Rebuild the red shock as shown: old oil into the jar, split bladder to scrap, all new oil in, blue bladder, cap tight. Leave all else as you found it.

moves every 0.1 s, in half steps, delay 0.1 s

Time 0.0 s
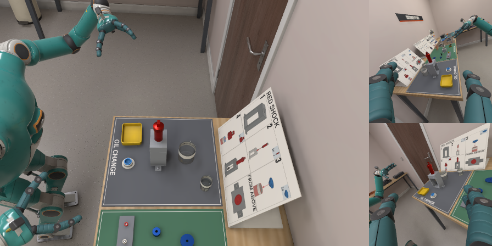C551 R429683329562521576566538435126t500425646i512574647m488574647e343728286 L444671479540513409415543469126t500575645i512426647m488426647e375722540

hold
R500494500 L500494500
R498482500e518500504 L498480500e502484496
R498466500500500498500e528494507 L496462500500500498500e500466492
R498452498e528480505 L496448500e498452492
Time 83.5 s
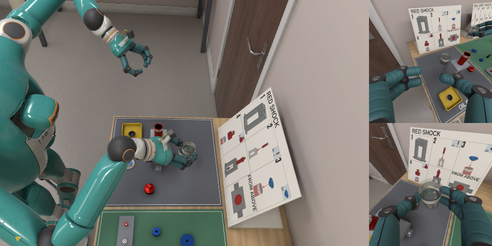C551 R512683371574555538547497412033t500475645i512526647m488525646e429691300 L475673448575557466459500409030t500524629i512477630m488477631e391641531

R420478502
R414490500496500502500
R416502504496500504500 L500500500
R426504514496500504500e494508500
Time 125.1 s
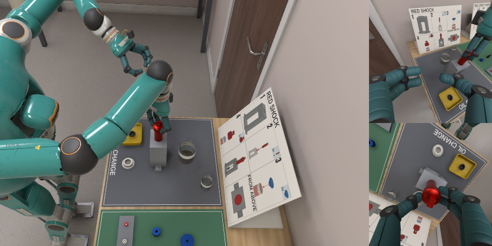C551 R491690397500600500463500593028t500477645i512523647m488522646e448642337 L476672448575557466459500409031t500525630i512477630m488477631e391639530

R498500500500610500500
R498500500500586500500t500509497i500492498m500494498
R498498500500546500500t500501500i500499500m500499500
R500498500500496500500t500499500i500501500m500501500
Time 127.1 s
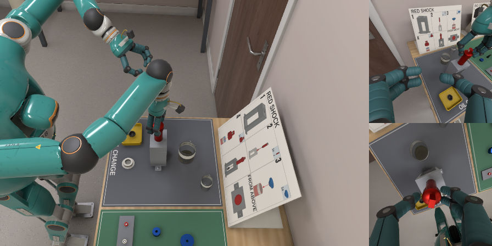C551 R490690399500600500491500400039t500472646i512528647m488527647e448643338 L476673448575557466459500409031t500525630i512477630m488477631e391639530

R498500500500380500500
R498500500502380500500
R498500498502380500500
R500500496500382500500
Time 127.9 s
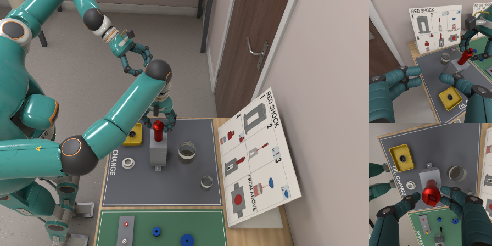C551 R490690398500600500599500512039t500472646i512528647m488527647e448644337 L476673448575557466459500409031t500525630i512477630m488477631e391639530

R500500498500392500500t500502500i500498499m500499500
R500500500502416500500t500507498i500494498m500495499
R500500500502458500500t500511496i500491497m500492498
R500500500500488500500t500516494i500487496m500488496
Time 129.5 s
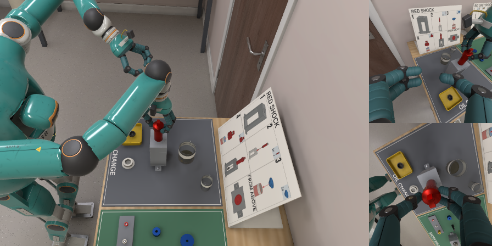C551 R490690398500600500591500458029t500477645i512523646m488522646e448644337 L476673448575557466459500409031t500525630i512477630m488477631e391639530

R500500502500620500500t500515495
R502500502498620500500
R502500500498618500500
R502498500500620500500
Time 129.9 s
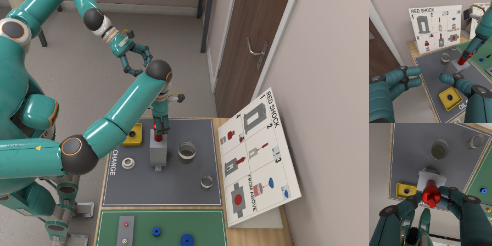C551 R490690399500600500524500403028t500477645i512523646m488522646e448644338 L476673448575557466459500409031t500525630i512477630m488477631e391639530

R502498500500620500500
R502500500500620500500
R502500498498620500500
R502500498498620500500
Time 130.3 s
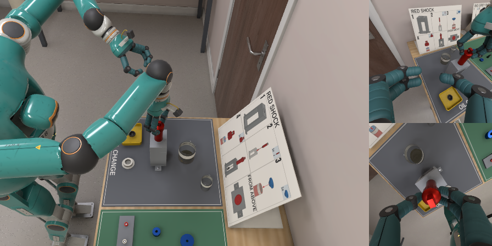C551 R491690399500600500440500420028t500477645i512523647m488522646e448643338 L476673448575557466459500409031t500525630i512477630m488477631e391639530

R502500498500620500500
R500498498500620500500e502506498
R500498496500620500500
R500500498500618500500
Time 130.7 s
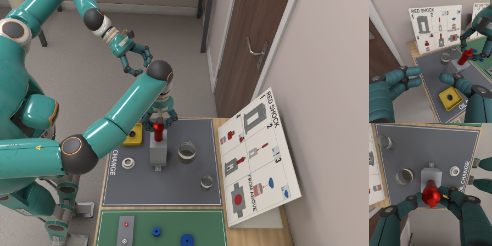C551 R491690398500600500400500497028t500477645i512523647m488522646e448643338 L476673448575557466459500409031t500525630i512477630m488477631e391639530

R500498498498618500500
R498500498498620502500
R498500498500620500500
R498500498500620500500
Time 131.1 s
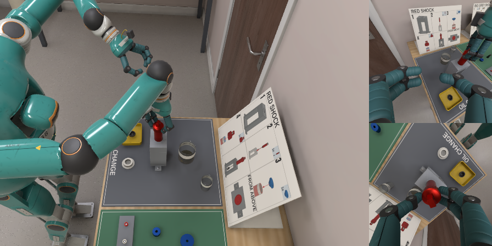C551 R491691398500600500435500576028t500477645i512523647m488522646e448643338 L476672448575557466459500409031t500525630i512477630m488477631e391639530

R498500498500616500500
R498498500500608500500
R498498500500586500500t500508498i500493498m500494498
R498500500500546500500t500501500i500499500m500499500
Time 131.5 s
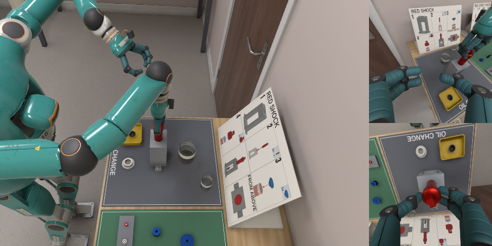C551 R490691397500600500517500599029t500477645i512523647m488522646e448643337 L476673448575557466459500409031t500525630i512477630m488477631e391639530

R500500500500496500500t500499500i500501500m500501500
R502500500500442500500t500498500i500503500m500503500
R502500500500404500500t500497500i500503500m500503500
R502500500500388500500
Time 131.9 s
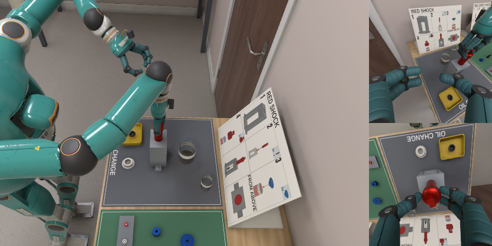C551 R491690397500600500484500599034t500475645i512526647m488525646e448643337 L476673448575557466459500409031t500525630i512477630m488477631e391639530

R502500502500382500500
R500500502500380500500
R500500502500380500500
R502500502500380500500m500501500
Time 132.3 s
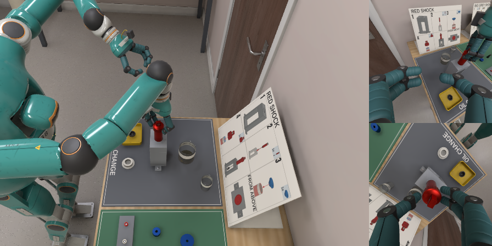C551 R491690398500600500420500560037t500473645i512527647m488526647e448643338 L476673448575557466459500409031t500525630i512477630m488477631e391639530

R502500502502380500500
R500500502502382500500t500499500
R498500502500382500500
R498500502500380500500
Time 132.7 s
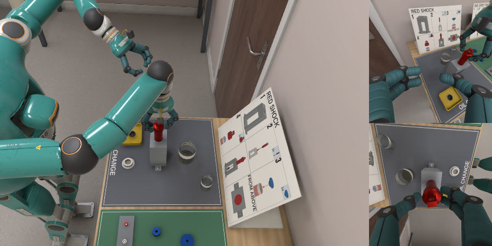C551 R491691398500600500403500475037t500473645i512527647m488527647e448643338 L476673448575557466459500409031t500525630i512477630m488477631e391639530

R500498502500380500500t500499500
R500500500502380500500
R498500500502380500500
R498500500500382500500
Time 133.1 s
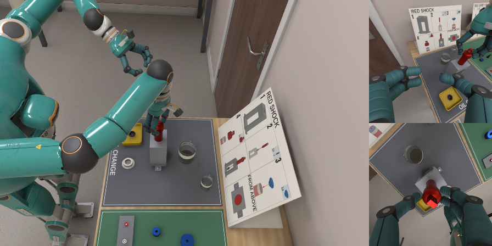C551 R491690398500600500459500409038t500472645i512527647m488527647e448643339 L476673448575557466459500409031t500525630i512477630m488477631e391639530

R498500500500382498500
R498500500502380500500
R498500498502380500500
R498500498500382500500
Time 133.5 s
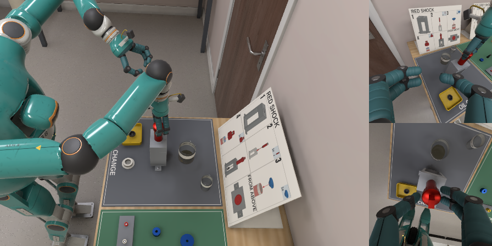C551 R490690398500600500545500411038t500472645i512527647m488527647e448644338 L476673448575557466459500409031t500525630i512477630m488477631e391639530

R498500498500380500500
R498500498500380500500
R500500498502380500500
R500500498502382500500
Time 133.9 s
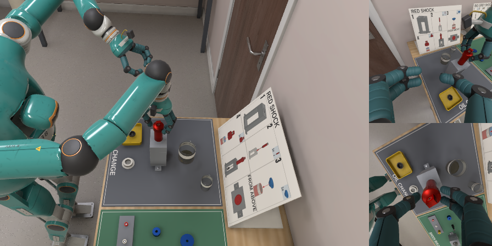C551 R490690398500600500598500479038t500472645i512527647m488527647e448644337 L476673448575557466459500409031t500525630i512477630m488477631e391639530

R500500498500384500500t500507500i500492500m500493500
R502500498500390500500t500502500i500498500m500499500
R502500498500416500500t500506499i500494499m500495499
R500500500500458500500t500510497i500491497m500492498
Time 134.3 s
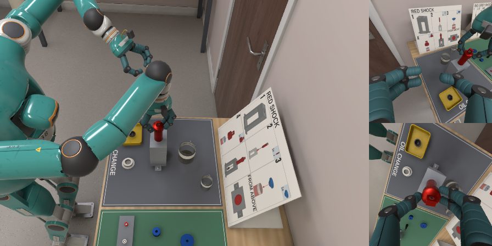C551 R490690397500600500582500558033t500475646i512525647m488524647e448644337 L476673448575557466459500409031t500525630i512477630m488477631e391639530

Rt500516495i500487496m500488497
Rt500514495m500490497
Rt500511497i500489497m500492498
R500498500500502500500t500516494i500485495m500488496
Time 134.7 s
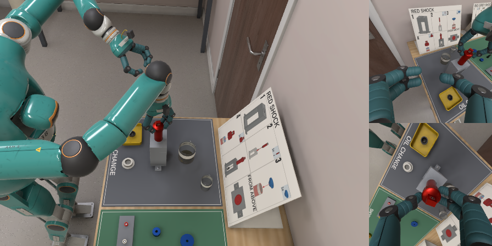C551 R490691397500600500575500566029t500477645i512524646m488521646e448644337 L476673448575557466459500409031t500525630i512477630m488477631e391639530

R500498500500508500500t500525489i500477492m500481493
R500498500500522500500t500527487i500476491m500479492
R498498500500544500500
R498500500500570500500t500527488
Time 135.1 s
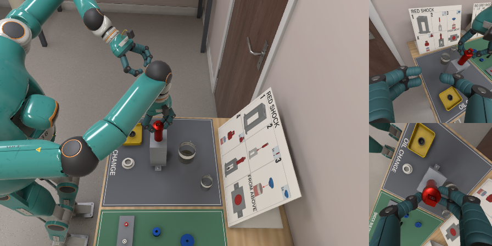C551 R490690397500600500583500556027t500478645i512523646m488521646e448644337 L476673448575557466459500409031t500525630i512477630m488477631e391639530

R498500502500596500500e500506502
R498500502500612500500
R500500502500618502500t500528487i500475491m500478492
R500500502500620502500t500532484i500472489m500475490
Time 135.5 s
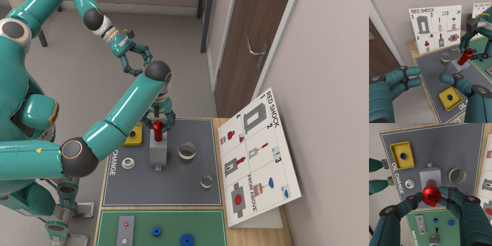C551 R490691398500600500599500487027t500478644i512523646m488521646e448645337 L476672448575557466459500409031t500525630i512477630m488477631e391639530

R500500504498620500500t500535481i500469487m500473488
R500500504498620500500t500536479i500468485m500471487
R502500502500620500500
R502498502500620500500t500536480i500468486
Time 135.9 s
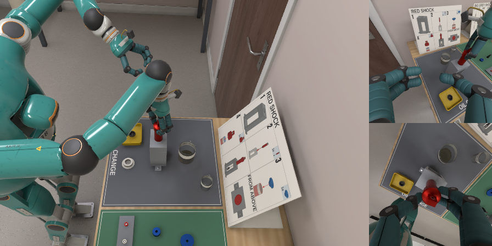C551 R490691398500600500552500415026t500478644i512523646m488520646e448644338 L476673448575557466459500409031t500525630i512477630m488477631e391639530

R502498502500620500500
R502498502500620500500
R502498500500620500500t500532483i500470487m500474489
R502498500498612500500t500536480i500467485m500471487
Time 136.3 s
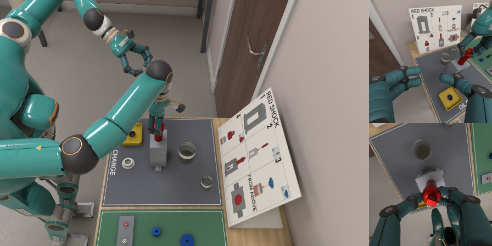C551 R490691399500600500466500406026t500479644i512523646m488520646e448644338 L476673448575557466459500409031t500525630i512477630m488477631e391639530

R502500498498596500500
R502500498500580500500t500534482i500469487m500473488
R502498498500566500500t500529486i500473489m500477490
R502498498500558500500t500526489i500476491m500480492
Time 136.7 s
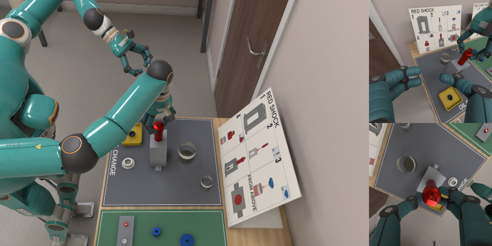C551 R491691398500600500414500448026t500478644i512523646m488520646e448643339 L476672448575557466459500409031t500525630i512477630m488477631e391639530

R502498500500554500500
R500498498500552500500t500530486i500473490m500477491e502506498
R500500498500552500500t500533483i500471488m500474489
R500500498500554498500t500537480i500468486m500471487
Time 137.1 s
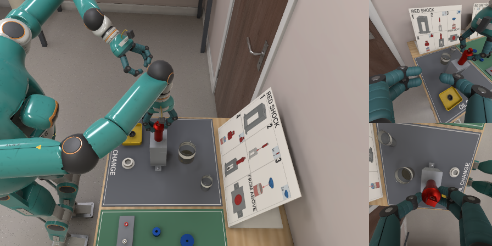C551 R491691398499600500400499491027t500478645i512523646m488520646e448644338 L476673448575557466459500409031t500525630i512477630m488477631e391639530

R500498498498554498500
R500498498498554500500
R500500498500554500500
R500498496500548500500
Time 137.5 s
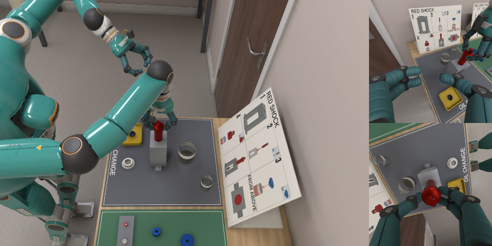C551 R491691398500600500403500525026t500478645i512523646m488520646e448644338 L476673448575557466459500409031t500525630i512477630m488477631e391639530

R500498496500536500500
R500500500500498500500
hold
hold
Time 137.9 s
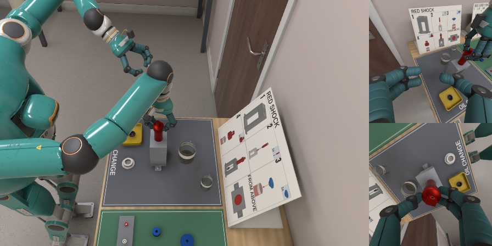C551 R491691398500600500407500536026t500478645i512523646m488520646e448644338 L476673448575557466459500409031t500525630i512477630m488477631e391639530

hold
hold
Rt500533483i500470488m500474489
Rt500516494i500486496m500488496
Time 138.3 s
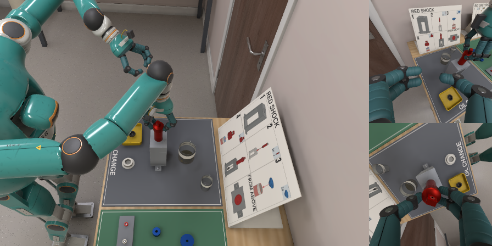C551 R491691398500600500407500536026t500478645i512523646m488520646e448644338 L476673448575557466459500409031t500525630i512477630m488477631e391639530

Rt500499500i500500501m500500501
Rt500498500i500502500m500502500
Rt500497500i500503500m500503500
Rt500497499i500503499m500504499
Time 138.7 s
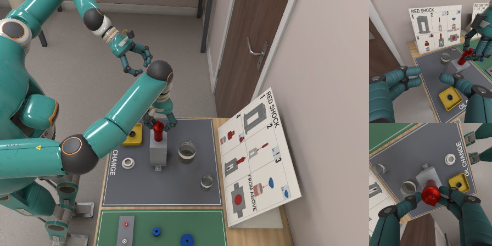C551 R491691398500600500407500536031t500475645i512525647m488522646e448643338 L476673448575557466459500409031t500525630i512477630m488477631e391639530

Rt500494500i500505499m500507500
hold
Ri500503500
hold
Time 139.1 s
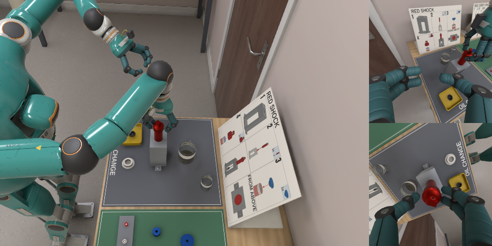C551 R491691398500600500407500536042t500470645i512530646m488528646e448644338 L476673448575557466459500409031t500525630i512477630m488477631e391639530

Rt500499501
hold
hold
hold
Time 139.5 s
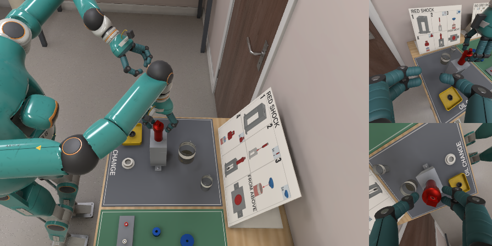C551 R491691398500600500407500536044t500469646i512530646m488529646e448644338 L476673448575557466459500409031t500525630i512477630m488477631e391639530

Rt500499500i500501500m500502501
R500496500
R500492500
R500480500m500501500
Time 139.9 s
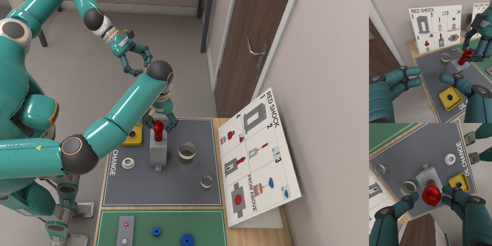C551 R491690398500600500407500536046t500468646i512531646m488531647e448643338 L476673448575557466459500409031t500525630i512477630m488477631e391639530

R500468498t500499500i500501500m500502500
R496456494500500498500t500498500i500502500
R492448486502500494500
R485450468504500484500
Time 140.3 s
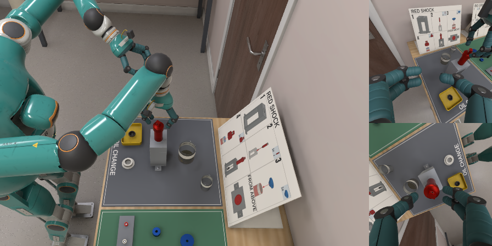C551 R490683397501600500407501536048t500467646i512532646m488532647e447640338 L476673448575557466459500409031t500525630i512477630m488477631e391639530

R475460445505500476500
R466472429507500470500
R462478421509500466500
R460482417509500464500
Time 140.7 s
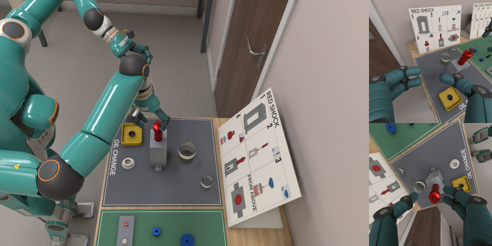C551 R485675385521598505409518537049t500466646i512533646m488532647e445636319 L476673448575557466459500409031t500525630i512477630m488477631e391639530

R460482417507500464500
R462484421507500464500
R464484427507500468500
R471488441507500476500
